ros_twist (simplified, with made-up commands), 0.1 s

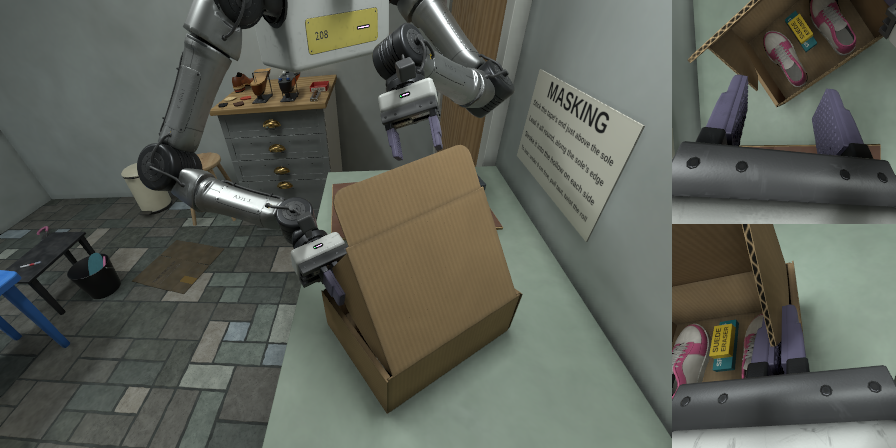R 489 -336 151, 95 -10 -29, -11 -99 0, 3. L 434 -113 320, 57 -29 -76, -72 -62 -30, 60. Base. Camera 796 -522 564, -68 42 -60, 58 81 -9

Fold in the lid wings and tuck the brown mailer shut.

right_twist: {linear: {x: 0.000, y: 0.000, z: 0.000}, angular: {x: 0.00, y: 0.00, z: 0.00}}
right_gripper: {position: 0.000}
left_twist: {linear: {x: 0.068, y: -0.075, z: 0.061}, angular: {x: 0.21, y: -0.17, z: -0.65}}
left_gripper: {position: 0.060}
cmd_vel: {linear: {x: 0.000, y: 0.000}, angular: {z: 0.00}}
